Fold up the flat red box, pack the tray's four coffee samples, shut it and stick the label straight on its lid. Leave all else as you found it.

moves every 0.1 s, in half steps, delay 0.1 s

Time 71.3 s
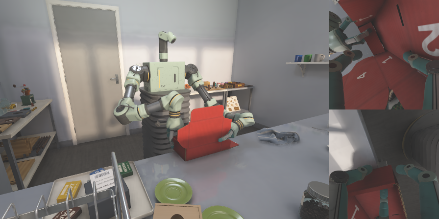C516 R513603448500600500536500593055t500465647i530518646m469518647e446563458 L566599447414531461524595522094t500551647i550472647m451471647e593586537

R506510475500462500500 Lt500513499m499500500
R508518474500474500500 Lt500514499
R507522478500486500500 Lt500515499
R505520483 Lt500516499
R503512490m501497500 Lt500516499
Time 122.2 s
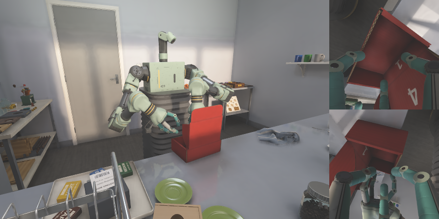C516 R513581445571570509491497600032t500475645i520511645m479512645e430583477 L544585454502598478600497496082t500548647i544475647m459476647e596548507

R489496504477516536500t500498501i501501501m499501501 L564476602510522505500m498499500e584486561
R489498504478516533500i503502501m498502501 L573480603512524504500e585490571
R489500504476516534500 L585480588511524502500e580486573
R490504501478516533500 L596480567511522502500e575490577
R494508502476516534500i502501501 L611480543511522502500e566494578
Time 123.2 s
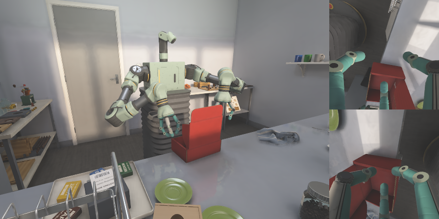C516 R510588443526591469508530595036t500474646i523513647m478513646e432568464 L585576478492600494593505465085t500550647i544475646m457475647e627541535

R509518501 L549490506
R503508503496502506500 L520494501502504499500
hold
hold
R498496501
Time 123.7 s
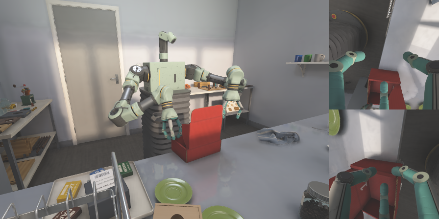C516 R511591443518591463509536593036t500474646i523513647m478513646e437568462 L594575479492600497591506460085t500550647i544475646m457475647e630539540

hold
hold
L499496503
R496496501 L499496504
hold
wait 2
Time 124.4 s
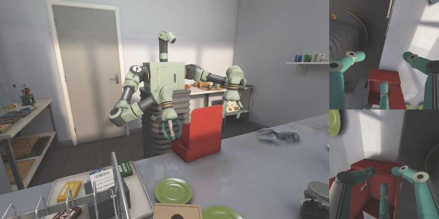C516 R511591443518591463509535593036t500474646i523513647m478513646e437568462 L594575479492600497591506460085t500550647i544475646m457475647e630538540

R500508500e508520512
R502520495e510532522
R505536490e511546532
R505542485500498500500e511546536
R504542488e510544535
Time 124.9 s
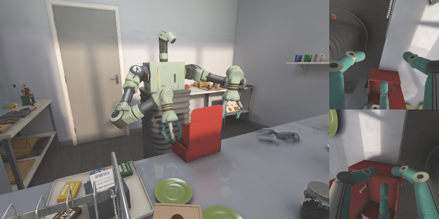C516 R512595441518591464509535593036t500474646i523513647m478513646e438572465 L594575479492600497591506460085t500550647i544475646m457475647e630538540

R503534490t500503501i496498500m502498501
R502520495t500504501m503498501
R502508499t500505500i495497500m504498500
Rt500506500i495497500m505497500
Rt500506500i495497500m505497500
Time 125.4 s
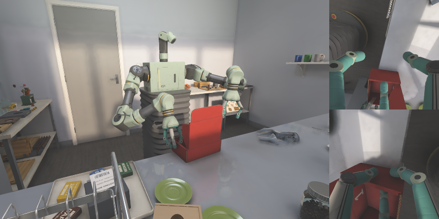C516 R512601440519591464508535593027t500479647i518511647m481511647e439578470 L594575479492600497591506460085t500550647i544475646m457475647e630538540

Rt500506500i495497500m505497500
Rt500506500i495497500m505497500
Rt500506500i495497500m505497500
Rt500501499i495497499m501499499
Ri494497499
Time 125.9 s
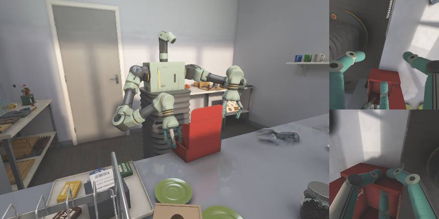C516 R512601440519591464509535593013t500487648i512507647m486508648e439578470 L594575479492600497591506460085t500550647i544475646m457475647e630538540

Ri494497499
Ri494497499
Ri494497499
Rt500509496i486493492m515493493
Rt500519489i475487480m527486482
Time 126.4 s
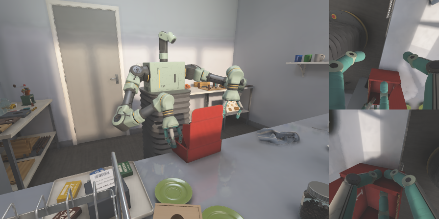C516 R512601440518591464508535593011t500486646i508503648m484508647e439578470 L594575479492600497591506460085t500550647i544475646m457475647e630538540

Rt500524484i469484470m534482473
R497496499t500521486i470486472
R492496490i471486474
R485496476500502500500
R476496458500504500500
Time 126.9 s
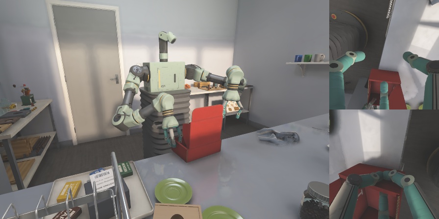C516 R512601439519591464508535593003t500491644i505500645m486506646e439578470 L594575479492600497591506460085t500550647i544475646m457475647e630538540

R470496445500506500500i471487474
R465496438498506501500t500521487
R464498434498506501500m532482475
R464498434498506501500e489494498
R464498436500506500500e492494496
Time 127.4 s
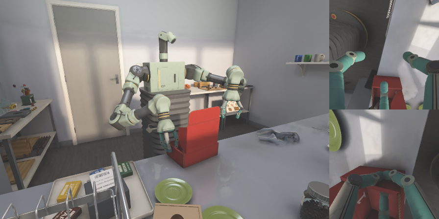C516 R505601426517591463512535593003t500492644i506500645m487507646e435576469 L594575479492600497591506460085t500550647i544475646m457475647e630538540

R468496446500506500500m531480474
R476496458t500516490i476490482m525484482
R485496476t500506497i491496495m509494495
Rt500499500i501500500m500501500
Rt500498500i501501500m499501500
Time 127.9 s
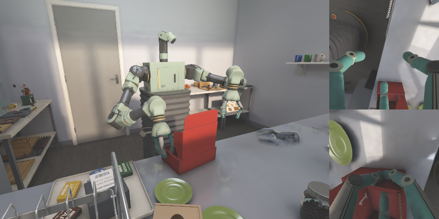C516 R500601416516591463515535593005t500491644i507500646m486508646e433574468 L594575479492600497591506460085t500550647i544475646m457475647e630539540

Rt500497499i502502499m498501499
Rt500497499i503502499m497501499
Rt500488501i515511500m489505500
Rt500488502i517513500m489505500
Rt500490502i511509501m494503501
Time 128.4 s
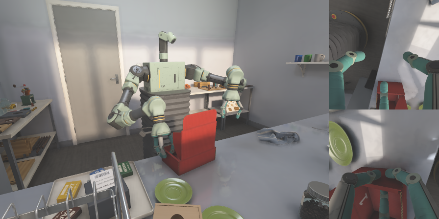C516 R500601416516591463515535592024t500481645i516507646m479512646e433574468 L594575479492600497591506460085t500550647i544475646m457475647e630538540

Ri504504501m500500501
R499494503t500493501i504503501m498501501 L501498502
R496482506t500492501i505503501m496502500 L508498504
R494464513i505503500 L517498505500502500500
R488442521500502500500 L526496508
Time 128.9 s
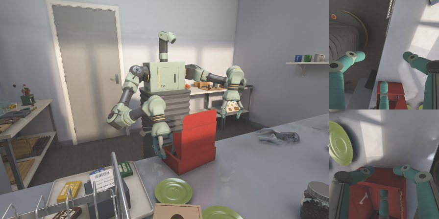C516 R500600417516591463515535592046t500469647i527515647m473515647e433574468 L595575479492600497591506460085t500550647i544475646m457475647e630539540

R484426527500504500500m499501500 L534496511500504500500e503512514
R472418527503516501500 L540498511500506500500e504512518
R459420523504528501500 L543498512
R440430515509548501500 L542498510500506500500
R424440508513562502500t500496500i503502500m497502500 L543498512
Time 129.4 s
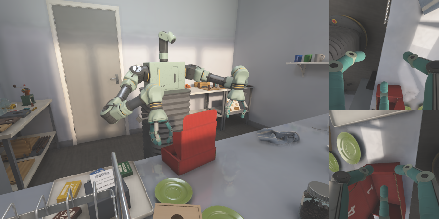C516 R494585421512592462524534591050t500467647i529516646m472516647e428563462 L603575481492600497590506457085t500550647i544475646m457475647e632540544

R411450500516572503500t500487500i510506500m489506500 L540498511500506500500
R401458495516574503500t500480500i517510500m483510500 L543496512499506498500
R393466492516576503500t500476500i522513500m478513500e445418494 L542496510
R390474489516576503500t500479500i519511500m480511500 L542498510499504498500
R389478487516576503500 L542498510500504500500
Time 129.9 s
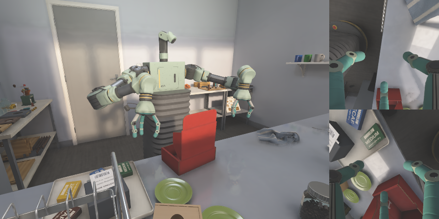C516 R474576421492595471567526569096t500443647i548528647m452528647e415542457 L612575483492600497588506454085t500550647i544475646m457475647e634540548

R386478486514576503500m494503499 L543498512500506500500
R386478486514576503500 L543498512500506500500e507492512
R389478487513572502500 L541498513500506500500
R402482488511562502500 L536496511
R423484492509550501500 L527496509500504500500
